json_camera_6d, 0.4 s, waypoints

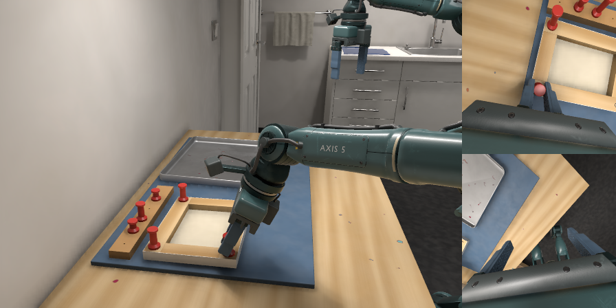R 319 -224 1098, 0 93 36, 75 -24 61, 110. L -6 157 707, -41 82 39, 16 -35 92, 19. Base. Camera 457, 0 -93 -36
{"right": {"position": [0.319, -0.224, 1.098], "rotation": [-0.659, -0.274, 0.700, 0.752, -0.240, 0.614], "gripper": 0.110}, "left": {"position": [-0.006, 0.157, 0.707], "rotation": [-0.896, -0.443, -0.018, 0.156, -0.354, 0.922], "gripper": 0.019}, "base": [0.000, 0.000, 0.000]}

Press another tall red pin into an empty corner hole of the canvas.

{"right": {"position": [0.319, -0.224, 1.099], "rotation": [-0.659, -0.274, 0.700, 0.752, -0.240, 0.614], "gripper": 0.110}, "left": {"position": [-0.006, 0.156, 0.708], "rotation": [-0.896, -0.443, -0.022, 0.156, -0.361, 0.919], "gripper": 0.034}, "base": [0.000, 0.000, 0.000]}
